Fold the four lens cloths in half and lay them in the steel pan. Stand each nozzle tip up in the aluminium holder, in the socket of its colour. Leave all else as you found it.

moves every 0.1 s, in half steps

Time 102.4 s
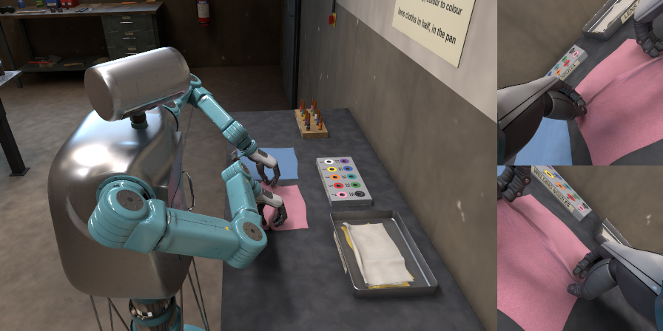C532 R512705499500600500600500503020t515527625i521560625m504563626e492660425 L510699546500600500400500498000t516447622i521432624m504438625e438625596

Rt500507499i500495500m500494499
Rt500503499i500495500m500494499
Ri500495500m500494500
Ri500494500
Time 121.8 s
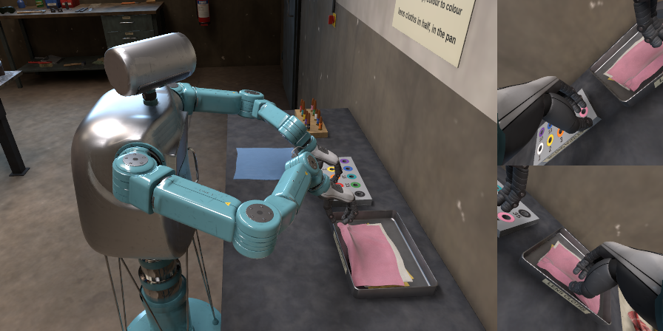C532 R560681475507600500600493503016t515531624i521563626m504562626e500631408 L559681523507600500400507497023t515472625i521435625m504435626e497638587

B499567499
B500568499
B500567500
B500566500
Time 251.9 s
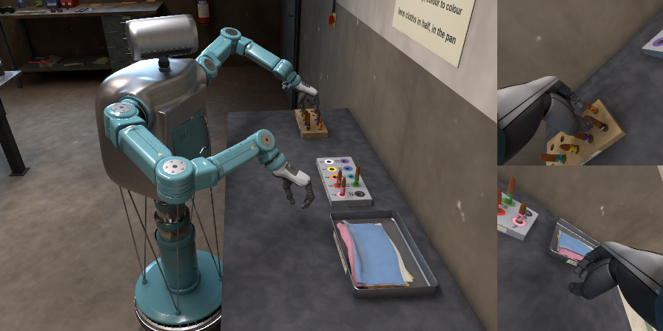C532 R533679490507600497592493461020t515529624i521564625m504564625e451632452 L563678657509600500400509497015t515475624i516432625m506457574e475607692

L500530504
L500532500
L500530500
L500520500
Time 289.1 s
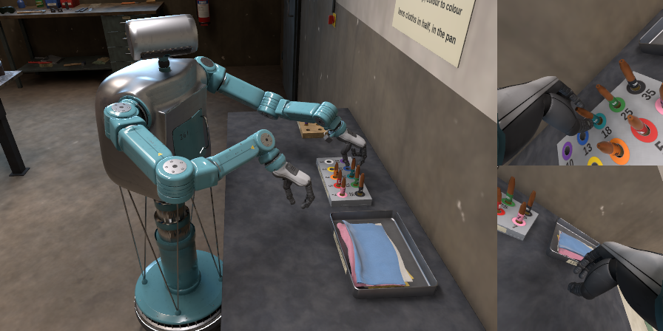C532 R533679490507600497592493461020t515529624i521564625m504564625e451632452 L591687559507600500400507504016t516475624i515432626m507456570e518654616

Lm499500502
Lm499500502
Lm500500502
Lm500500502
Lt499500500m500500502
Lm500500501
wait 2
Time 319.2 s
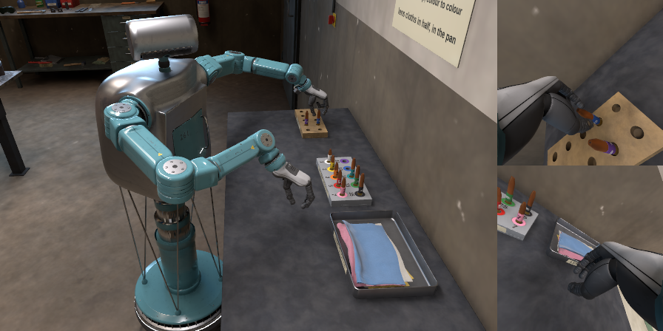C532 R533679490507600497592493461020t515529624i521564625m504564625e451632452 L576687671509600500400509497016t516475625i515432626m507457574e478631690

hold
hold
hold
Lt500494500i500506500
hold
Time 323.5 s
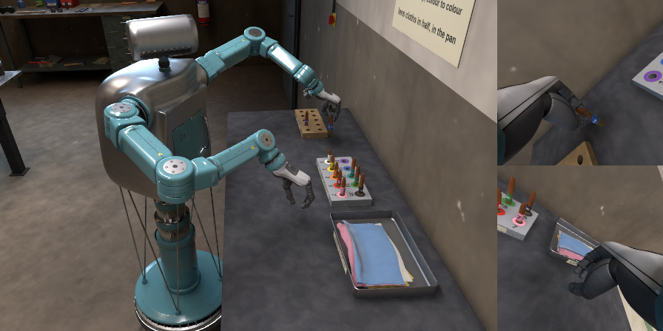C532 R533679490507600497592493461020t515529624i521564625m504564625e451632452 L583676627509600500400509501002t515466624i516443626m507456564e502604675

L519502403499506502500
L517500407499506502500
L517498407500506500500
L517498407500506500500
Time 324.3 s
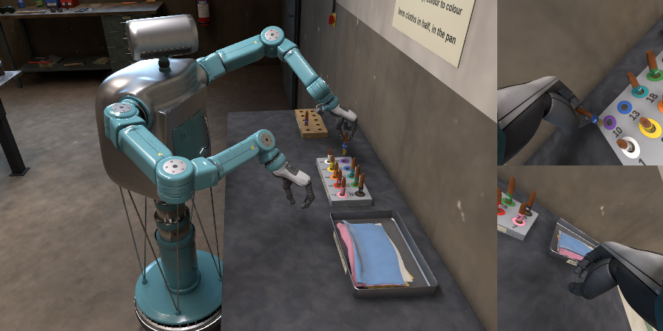C532 R533679490507600497592493461020t515529624i521564625m504564625e451632452 L590676586507600500401507510002t515466624i516443626m507456564e520597642

L512508424
L505518438
L502526454e515528467
Re500502500 L501526465e511540485
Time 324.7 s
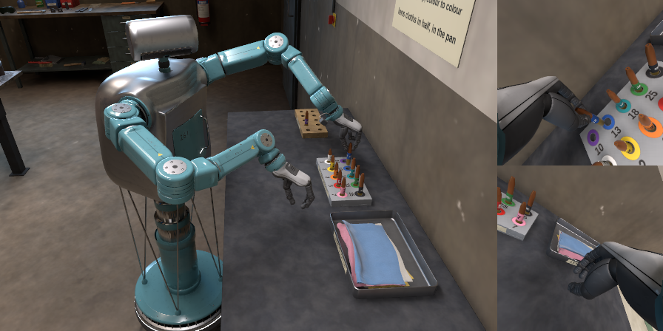C532 R533679490507600497592493461020t515529624i521564625m504564625e451632452 L591681574507600500401507511002t515466624i516443626m507456564e524601630

L502516481e505528498
L501504494
hold
hold
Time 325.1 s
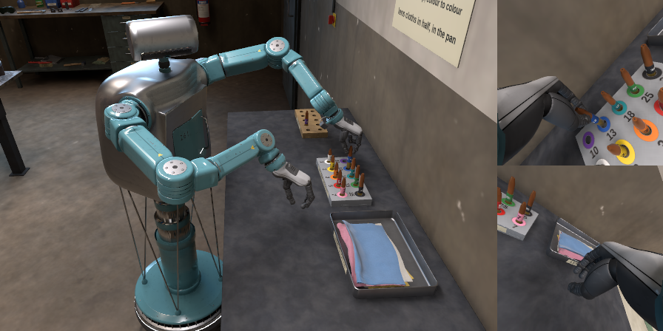C532 R533679490507600497592493461020t515529624i521564625m504564625e451632452 L591682572507600500401507511002t515466624i516443626m507456564e525605629

L498502499498514499500
L498504499498528499500
L497506501500526500500
L498510499500520500500
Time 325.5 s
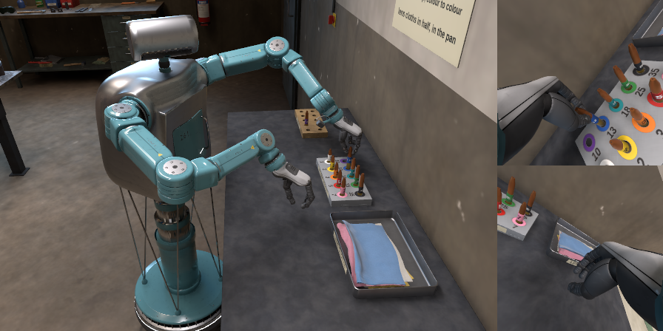C532 R533679490507600497592493461020t515529624i521564625m504564625e451632452 L590683572507600499404507526002t515466624i516443626m507456564e524605632

L499516497500514500500e501502498
L500518500500510500500e501498494
L502516501500508500500e502500492
L500516500500506500500e502502492
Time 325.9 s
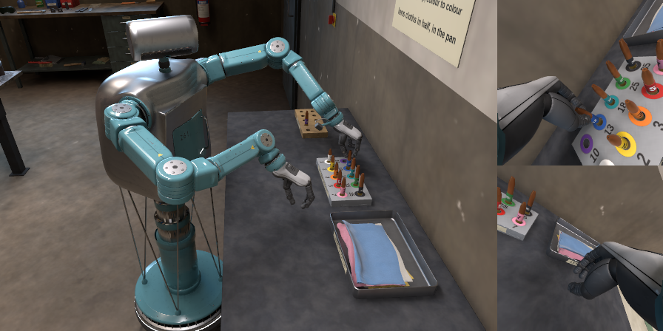C532 R533679490507600497592493461020t515529624i521564625m504564625e451632452 L591687572507600498406507534002t515466624i516443626m507456564e524606632

L500510500500504500500e501500494
Le499496497
hold
hold
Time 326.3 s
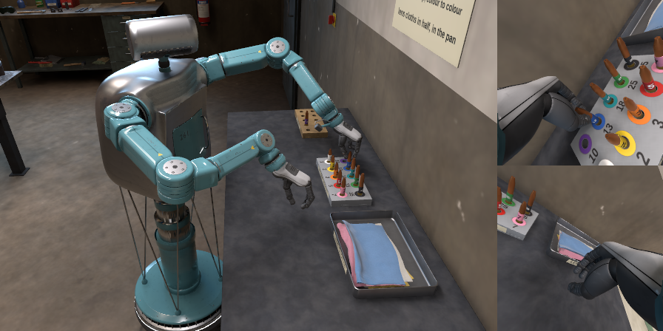C532 R533679490507600497592493461020t515529624i521564625m504564625e451632452 L591688572507600498407507535002t515466624i516443626m507456564e525605631

Lt501488496i502513495
Lt501496499i501504499
Lt500501500i500499500
Lt500501500
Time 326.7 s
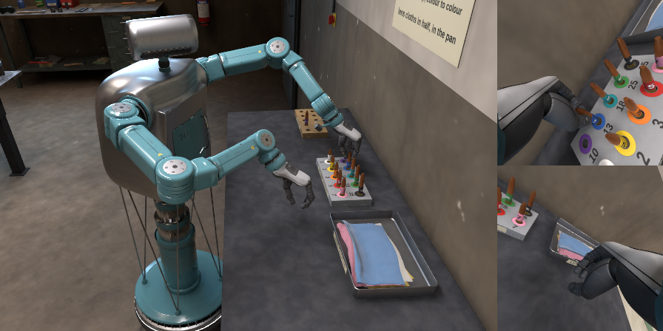C532 R533679490507600497592493461020t515529624i521564625m504564625e451632452 L591688572507600498407507535005t515468625i516441626m507456564e525605631

Lt500502500i500498500
Lt500502500i500498500
Lt500505500i499493500m500500502
Lt500507500i499491500m500501505
Lt500505500m500501504
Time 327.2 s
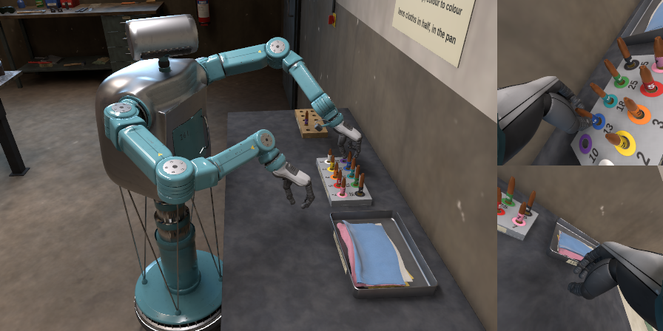C532 R533679490507600497592493461020t515529624i521564625m504564625e451632452 L591688572507600498407507535012t515473625i515435626m507456566e525605631

Li500496499m500502505
Li500499499m500502504
hold
Lm499500502
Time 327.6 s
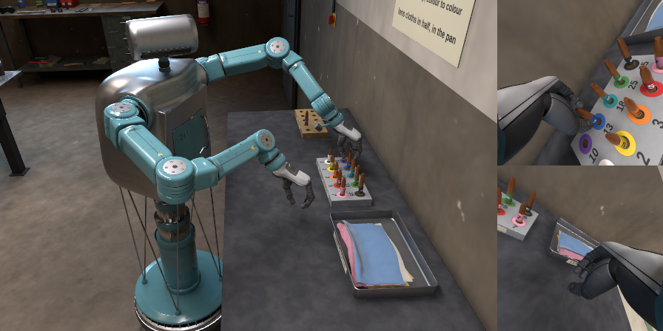C532 R533679490507600497592493461020t515529624i521564625m504564625e451632452 L591688572507600498407507535016t515475625i515431625m506458572e525605631

Lt500499500m499499502
hold
hold
Lm500499501
Lm500499501
hold
Lm500499501
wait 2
L500484500
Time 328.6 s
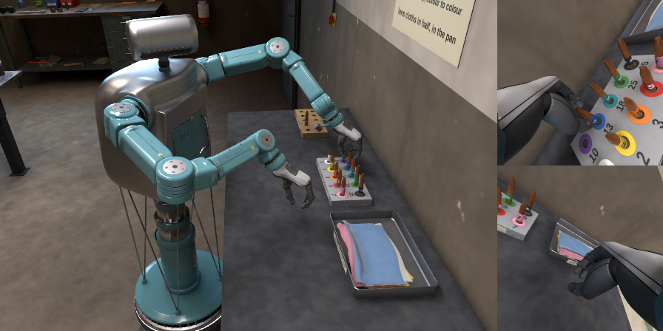C532 R533679490507600497592493461020t515529624i521564625m504564625e451632452 L591688572507600498407507535016t515474625i515431625m506456574e525605631

L500468500
L500460500
L498460504
L497466521
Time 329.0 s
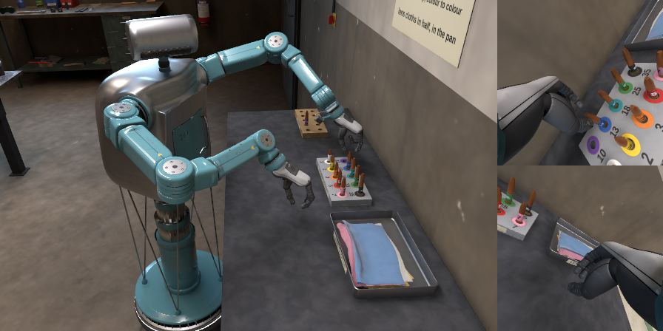C532 R533679490507600497592493461020t515529624i521564625m504564625e451632452 L590679573507600498407508535016t515474625i515431625m506456574e523601632

L493474543
L485482566500496500500
L478490580500492500500
L471498590500490500500
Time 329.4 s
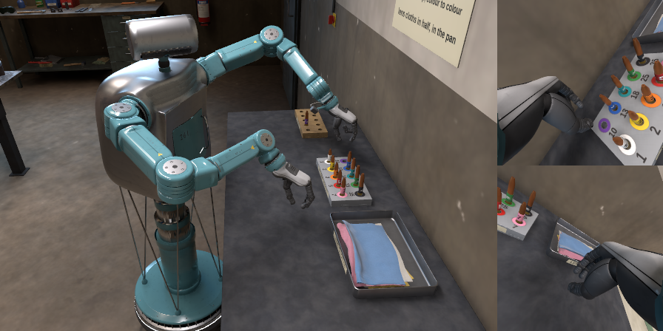C532 R533679490507600497592493461020t515529624i521564625m504564625e451632452 L587676588508600498405508531016t515474625i515431625m506456574e519597644

L466502597500488500500
L465502598499486502500
L465502598499486502500
L465502598500486500500
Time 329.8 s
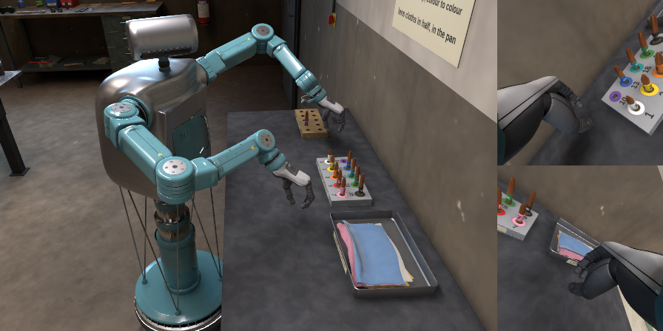C532 R533679490507600498592493461020t515529624i521564625m504564625e451632452 L580676609508600498403508522016t515474625i515431625m506456574e510599663

L465502598502486501500
L467502599502486501500
L466502597500486500500e427564576
L466502597500486500500e418588572
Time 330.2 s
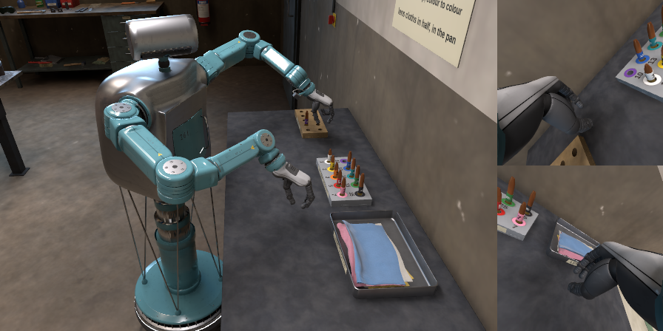C532 R533679490507600498592493461020t515529624i521564625m504564625e451632452 L572676630509600499401509511016t515474625i515431625m506456574e496609681

L465502598502486501500e413608559
L466502597502486501500
L466504597500486500500
L468504596500488500500
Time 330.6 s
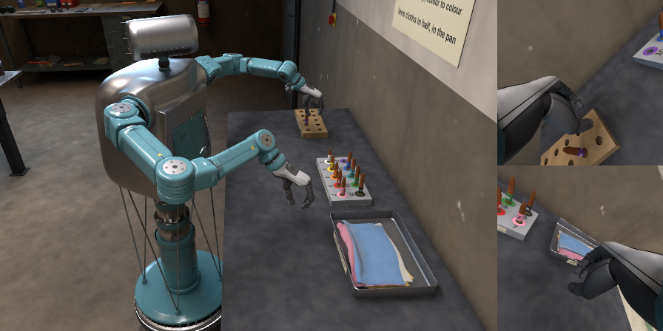C532 R533679490507600497592493461020t515529624i521564625m504564625e451632452 L565677651509600499400509501016t515474625i515431625m506456574e477633690

L472504593502490501500
L481506584502492501500
L492510569
L499520550
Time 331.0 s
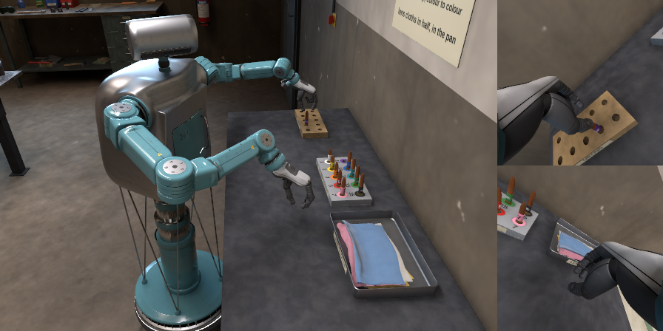C532 R533679490507600497592493461020t515529624i521564625m504564625e451632452 L562679667509600500400509497016t515474625i515431625m506456574e466644691

L500528533
L501532516
L500532504
L500530500e497498501
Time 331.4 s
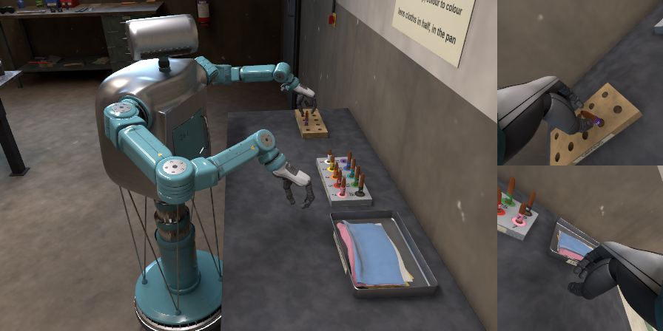C532 R533679490507600497592493461020t515529624i521564625m504564625e451632452 L562686670509600500400509497016t515474625i515431625m506456574e464646690

L500528500
L500518500
hold
hold
L500500500t500496500i500502500
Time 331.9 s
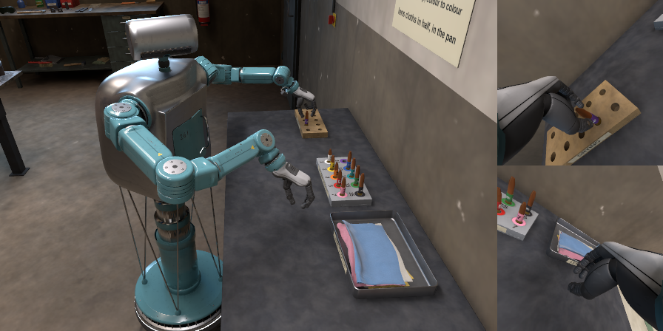C532 R533679490507600497592493461020t515529624i521564625m504564625e451632452 L562689670509600501400509497016t515474625i515431625m506456574e464645690

Lt500494500i500504500
Lt500494500
Lt500495500i500504500
Lt500495500i500504500
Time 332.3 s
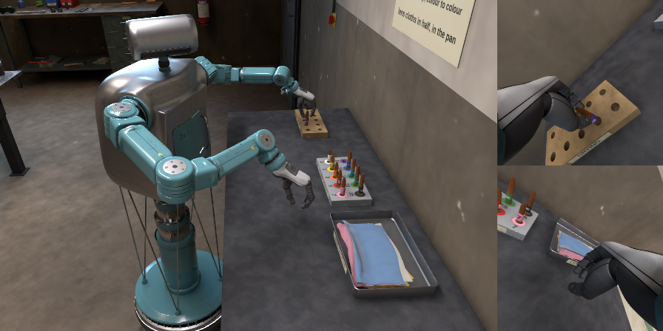C532 R533679490507600497592493461020t515529624i521564625m504564625e451632452 L562689670509600501400509497007t515468625i515435625m506456574e464645690

Lt500495500i500504500
Lt500495500i500504500
Lt499495500i500505500
Lt500496498i500504499
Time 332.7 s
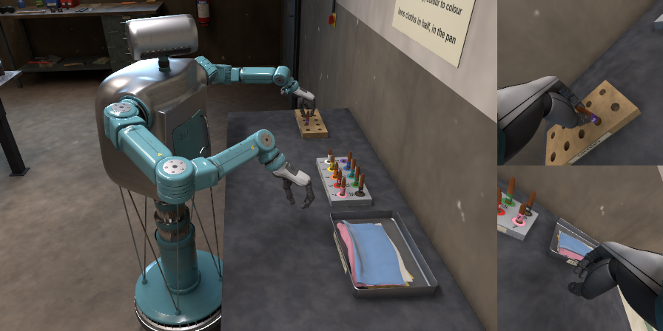C532 R533679490507600497592493461020t515529624i521564625m504564625e451632452 L562688670509600501400509497002t515464625i515438626m506456574e464645690

Lt501490496i502509497m500500497
Lt502485494i503515495
Lt502484494i503514495m500500497
Li502515495m500500497
